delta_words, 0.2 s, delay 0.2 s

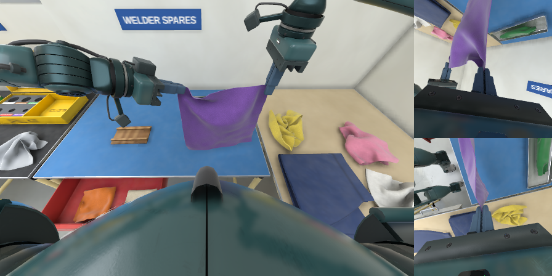R 162 205 327, -5 100 3, 1 -3 100, 2. L -73 204 327, 71 47 53, -60 0 80, 2. Base. Head 0 52. Camera 1335, 0 78 62, 100 0 0

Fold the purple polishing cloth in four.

R right 2 up 7 near 3 tipnear 1 tipright 2 close 2 L right 1 down 7 near 4 cw 5 open 1 B500500500
